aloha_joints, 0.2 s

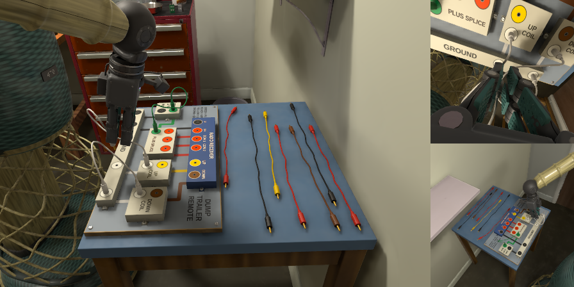R joints 136 44 44 128 124 75 45, 506 -192 126, -28 -8 -96, 28 -96 -1, 10. Torso joints 513. Camera 850 -690 493, -21 79 -58, 97 23 -3
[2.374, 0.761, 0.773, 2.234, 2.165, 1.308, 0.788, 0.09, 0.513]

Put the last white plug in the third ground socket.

[2.304, 0.715, 0.755, 2.204, 2.203, 1.304, 0.803, 0.00, 0.513]
